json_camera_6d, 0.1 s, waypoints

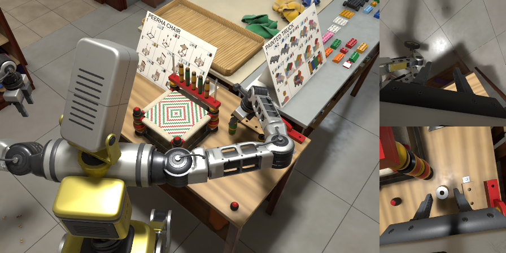R 192 -31 1403, -26 40 88, 66 -59 46, 52. L -612 -72 1277, 0 62 79, 1 -79 62, 54. Base. Camera 1899, 0 -62 -78
{"right": {"position": [0.192, -0.031, 1.403], "rotation": [-0.706, -0.700, 0.113, 0.660, -0.590, 0.465], "gripper": 0.052}, "left": {"position": [-0.612, -0.072, 1.277], "rotation": [-1.000, -0.010, 0.010, 0.015, -0.786, 0.618], "gripper": 0.054}, "base": [0.000, 0.000, 0.000]}

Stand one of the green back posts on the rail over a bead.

{"right": {"position": [0.187, -0.015, 1.426], "rotation": [-0.706, -0.699, 0.113, 0.659, -0.591, 0.465], "gripper": 0.052}, "left": {"position": [-0.613, -0.072, 1.277], "rotation": [-1.000, -0.005, 0.006, 0.008, -0.786, 0.618], "gripper": 0.054}, "base": [0.000, 0.000, 0.000]}
